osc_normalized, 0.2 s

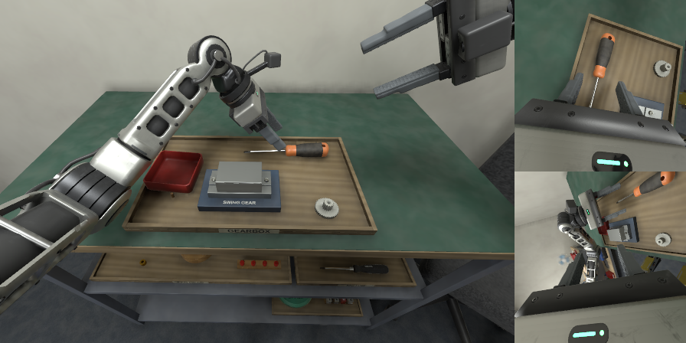R 441 -144 254, 11 83 -54, -7 -54 -84, 60. L 528 -19 71, 6 -61 -79, -100 -9 0, 60. Base. Head 3 46. Camera 120 4 376, 69 4 -72, 6 -100 0

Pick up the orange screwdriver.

[0.000, 0.000, 0.000, 0.000, 0.000, 0.000, -0.09, 0.019, -0.081, -0.100, 0.001, 0.000, -0.070, -0.10, 0.000, 0.000, 0.000, 0.000, 0.000]
